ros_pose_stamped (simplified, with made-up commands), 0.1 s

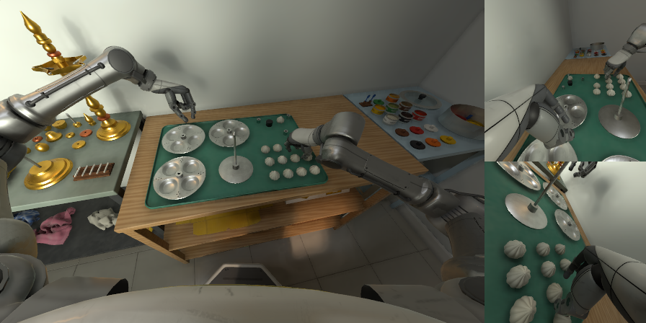R 569 -205 57, 19 -17 -97, 67 74 0, 27, tips 14 21 134, 17 81 135, 7 47 81, -11 43 72. L 634 210 177, -29 -29 -91, -71 70 0, 4, tips 16 -36 135, 17 -65 135, 7 -47 80, -11 -43 71. Camera 132 2 535, 63 1 -77, 2 -100 0
right_pose: {position: {x: 0.5688, y: -0.2048, z: 0.0570}, orientation: {x: 0.356, y: 0.926, z: -0.048, w: 0.121}}
right_gripper: {position: 0.0268}
right_thumb: {thumb_x: 0.0137, thumb_y: 0.0209, thumb_z: 0.1340}
right_index: {index_x: 0.0165, index_y: 0.0808, index_z: 0.1353}
right_middle: {middle_x: 0.0067, middle_y: 0.0468, middle_z: 0.0806}
right_ring: {ring_x: -0.0108, ring_y: 0.0433, ring_z: 0.0716}
left_pose: {position: {x: 0.6340, y: 0.2096, z: 0.1766}, orientation: {x: 0.377, y: -0.902, z: 0.081, w: 0.192}}
left_gripper: {position: 0.0044}
left_thumb: {thumb_x: 0.0160, thumb_y: -0.0355, thumb_z: 0.1345}
left_index: {index_x: 0.0168, index_y: -0.0653, index_z: 0.1351}
left_middle: {middle_x: 0.0071, middle_y: -0.0469, middle_z: 0.0802}
left_ring: {ring_x: -0.0108, ring_y: -0.0434, ring_z: 0.0715}

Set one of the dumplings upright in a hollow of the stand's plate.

right_pose: {position: {x: 0.5690, y: -0.2048, z: 0.0569}, orientation: {x: 0.356, y: 0.926, z: -0.048, w: 0.121}}
right_gripper: {position: 0.0270}
right_thumb: {thumb_x: 0.0135, thumb_y: 0.0209, thumb_z: 0.1340}
right_index: {index_x: 0.0167, index_y: 0.0808, index_z: 0.1350}
right_middle: {middle_x: 0.0066, middle_y: 0.0470, middle_z: 0.0812}
right_ring: {ring_x: -0.0108, ring_y: 0.0433, ring_z: 0.0719}
left_pose: {position: {x: 0.6360, y: 0.2128, z: 0.1737}, orientation: {x: 0.378, y: -0.902, z: 0.081, w: 0.192}}
left_gripper: {position: 0.0045}
left_thumb: {thumb_x: 0.0158, thumb_y: -0.0353, thumb_z: 0.1338}
left_index: {index_x: 0.0164, index_y: -0.0654, index_z: 0.1351}
left_middle: {middle_x: 0.0071, middle_y: -0.0464, middle_z: 0.0798}
left_ring: {ring_x: -0.0108, ring_y: -0.0435, ring_z: 0.0716}
